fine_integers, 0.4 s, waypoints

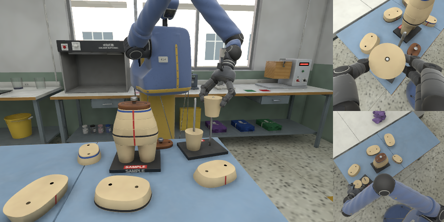R 732 -15 238, 26 -55 -80, -90 -43 0, 68, tips 0 -50 176, 15 42 178, -15 39 178. Base. Camera 1450 -513 445, -90 34 -29, 35 94 0
73230,-1466,23791,22805,-14308,7665,6827,0,-5000,17624,1517,4222,17808,-1517,3931,17771,0,0,0

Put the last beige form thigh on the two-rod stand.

73275,-1413,14610,22828,-14304,7702,5393,0,-2647,17239,1517,2430,17448,-1517,2177,17387,-27,-17,1
